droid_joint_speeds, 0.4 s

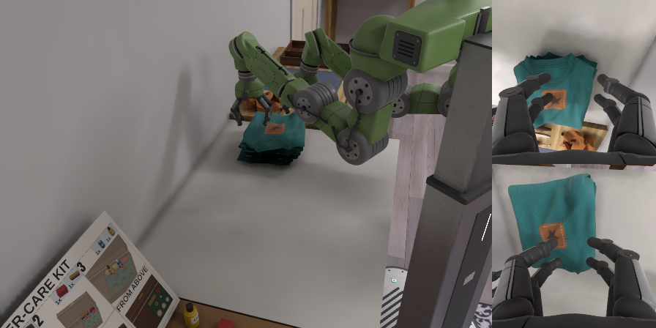R joints -32 6 63 59 123 148 -73, 511 84 159, 18 17 -97, -68 -69 -25, 44, tips 18 -32 146, 18 28 147, -18 28 146, -18 -28 147. L joints 7 6 91 16 70 -157 -73, 541 247 166, -6 -4 -100, 69 72 -7, 70, tips 18 43 147, 18 -43 147, -18 -42 147, -18 43 146. Torso joints 639. Base. Camera -579 984 916, 70 -43 -57, -56 -83 -5

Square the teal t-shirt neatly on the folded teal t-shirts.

[-0.08, -0.32, -0.12, 0.46, 0.15, -0.21, 0.23, 0.65, 0.000, 0.000, 0.000, 0.000, 0.000, 0.000, 0.000, 0.000, 0.000, 0.000, 0.000, 0.000, 0.00, 0.00, 0.00, 0.00, 0.00, 0.00, 0.00, 0.44, 0.000, 0.000, 0.000, 0.000, 0.000, 0.000, 0.000, 0.000, 0.000, 0.000, 0.000, 0.000, 0.000, 0.000, 0.000, 0.000]
